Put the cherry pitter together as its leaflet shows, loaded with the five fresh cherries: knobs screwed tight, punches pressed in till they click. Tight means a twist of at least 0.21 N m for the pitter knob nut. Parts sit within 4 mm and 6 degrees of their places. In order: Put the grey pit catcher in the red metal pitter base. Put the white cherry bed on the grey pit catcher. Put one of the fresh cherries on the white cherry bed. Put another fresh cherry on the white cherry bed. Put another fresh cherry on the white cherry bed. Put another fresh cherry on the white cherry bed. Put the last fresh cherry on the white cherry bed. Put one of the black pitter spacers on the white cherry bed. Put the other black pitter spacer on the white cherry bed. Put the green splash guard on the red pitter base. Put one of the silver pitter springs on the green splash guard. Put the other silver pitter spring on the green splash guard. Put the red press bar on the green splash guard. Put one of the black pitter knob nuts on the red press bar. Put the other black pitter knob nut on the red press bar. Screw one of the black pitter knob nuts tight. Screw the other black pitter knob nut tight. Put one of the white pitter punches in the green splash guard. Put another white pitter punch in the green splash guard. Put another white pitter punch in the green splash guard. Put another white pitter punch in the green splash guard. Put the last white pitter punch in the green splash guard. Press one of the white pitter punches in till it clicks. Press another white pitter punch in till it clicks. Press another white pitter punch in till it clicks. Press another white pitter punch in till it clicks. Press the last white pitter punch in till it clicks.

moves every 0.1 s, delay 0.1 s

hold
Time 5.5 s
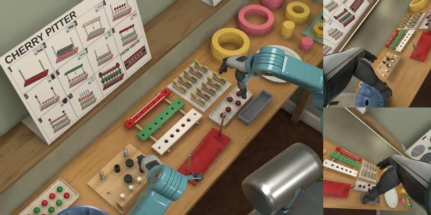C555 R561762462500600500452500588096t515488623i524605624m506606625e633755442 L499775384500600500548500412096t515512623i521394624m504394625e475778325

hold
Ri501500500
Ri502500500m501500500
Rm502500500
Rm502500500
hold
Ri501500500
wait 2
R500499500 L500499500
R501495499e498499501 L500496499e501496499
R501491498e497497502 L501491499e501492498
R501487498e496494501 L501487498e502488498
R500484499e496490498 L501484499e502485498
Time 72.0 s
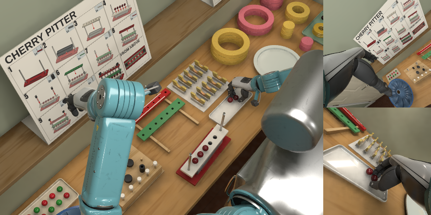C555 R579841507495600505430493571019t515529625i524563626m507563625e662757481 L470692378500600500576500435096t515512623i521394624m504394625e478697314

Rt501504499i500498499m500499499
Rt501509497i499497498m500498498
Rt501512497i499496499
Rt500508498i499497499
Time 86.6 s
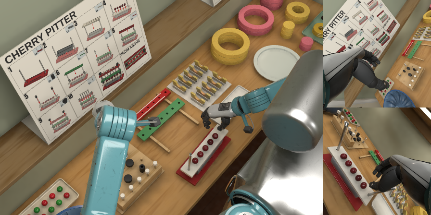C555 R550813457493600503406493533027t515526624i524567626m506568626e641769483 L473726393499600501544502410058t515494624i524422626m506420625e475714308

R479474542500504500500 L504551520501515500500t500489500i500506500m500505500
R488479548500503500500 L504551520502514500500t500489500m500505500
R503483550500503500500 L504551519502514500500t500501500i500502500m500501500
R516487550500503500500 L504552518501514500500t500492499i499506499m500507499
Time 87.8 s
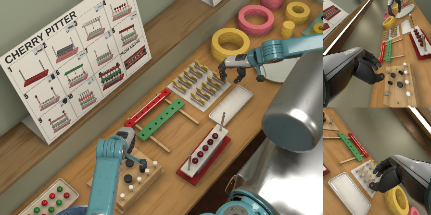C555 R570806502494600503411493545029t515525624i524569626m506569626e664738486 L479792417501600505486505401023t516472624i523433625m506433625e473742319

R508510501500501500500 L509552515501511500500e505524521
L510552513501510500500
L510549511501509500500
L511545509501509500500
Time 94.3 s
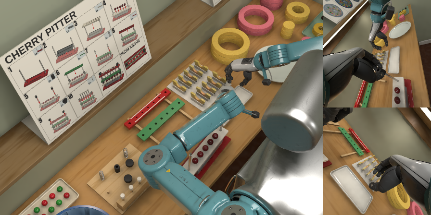C555 R575811503494600503411493546029t515525624i524569626m506569626e666736485 L559797461500600507496507400011t516467624i524439625m506441625e503757385

L500519500500500499500
L499523500499500496500
L498525500500500492500
L497529500500501488500
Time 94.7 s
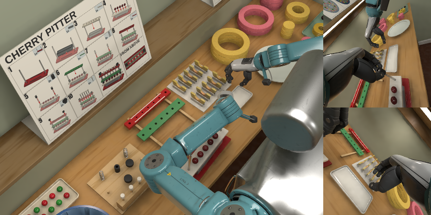C555 R575811503494600503411493546029t515525624i524569626m506569626e666736485 L559804461502600507496507400011t516467624i524439625m506441625e503762383

L497532500500501486500
L497532500500501487500
L498529500500501489500e500512489
L499525500500500493500t499488497m500505498
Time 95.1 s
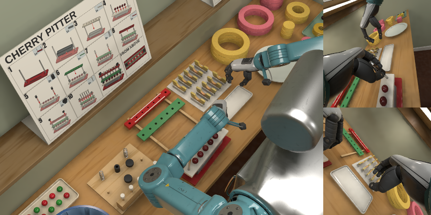C555 R575811503494600503411493546029t515525624i524569626m506569626e666736485 L558817461520598506496507400011t516467624i524439625m506441625e503769376

L500520500
L500512499
hold
hold
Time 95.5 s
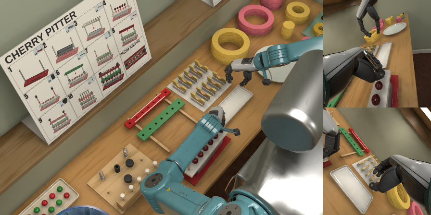C555 R575811503494600503411493546029t515525624i524569626m506569626e666736485 L558825462526596506496507400011t516467624i524439625m506441625e504773374

hold
Lt500494498i499504499m500503499
Lt500501500i500501500m500501500
Li500499500m500499500
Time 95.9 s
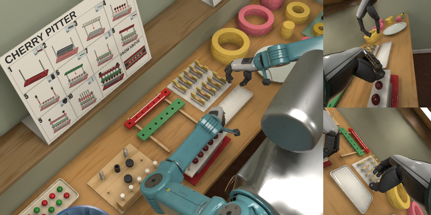C555 R575811503494600503411493546029t515525624i524569626m506569626e666736485 L558825461526596506496508400012t516467624i524439626m506441625e504773374

L500500500t500502500i500498500m500498500
Lt500502500i500498500m500497500
Lt500503500i500497500m500497500
Lt500506500i500495500m500493500
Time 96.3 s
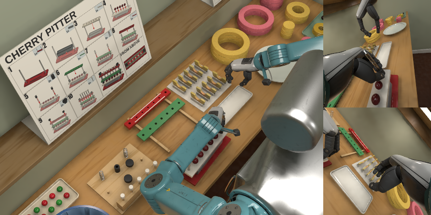C555 R575811503494600503411493546029t515525624i524569626m506569626e666736485 L558825461526596506496507400016t515469624i524437626m506439625e504773374

Lt500505500
hold
Lt500501500
hold
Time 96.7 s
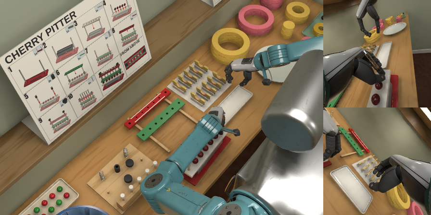C555 R575811503494600503411493546029t515525624i524569626m506569626e666736485 L558825461526596506496508400028t515475624i524432626m506432625e504773374

hold
L500499500
L500497500
L500492500
L500485500
L495482500
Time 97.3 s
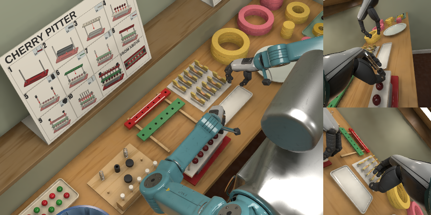C555 R575811503494600503411493546029t515525624i524569626m506569626e666736485 L558823461526596506496508400028t515475624i524432626m506432625e503772374

L488483501
L479486500
L472488499499500501500
L465491495499500502500
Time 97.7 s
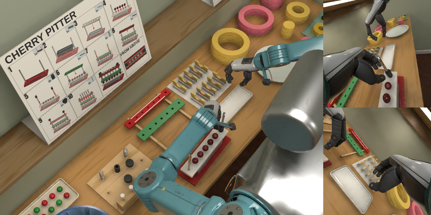C555 R575811503494600503411493546029t515525624i524569626m506569626e666736485 L552816461526596506497508400028t515475624i524432626m506432625e499768373

L457495491500500503500e475485483
L451498487500500503500
L449501484500500503500
L449502483500500504500
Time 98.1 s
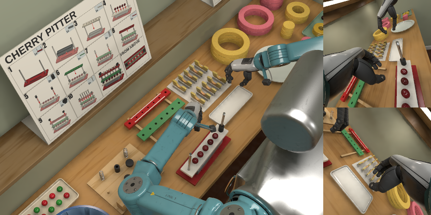C555 R575811503494600503411493546029t515525624i524569626m506569626e666736485 L533814457522597506496507400028t515475624i524432626m506432625e490763367

L450503483500500504500
L450504483500500504500
L451505482500500504500e486487477
L451506481500500504500
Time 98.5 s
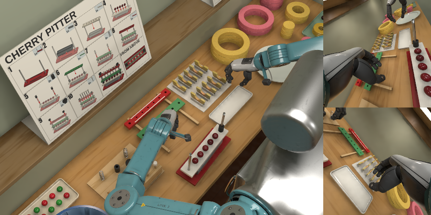C555 R575811503494600503411493546029t515525624i524569626m506569626e666736485 L512816450516598507496507400028t515475624i524432626m506432625e482758356

L451507480500499504500
L452509479500499504500
L452509478500500505500
L454511477500500505500
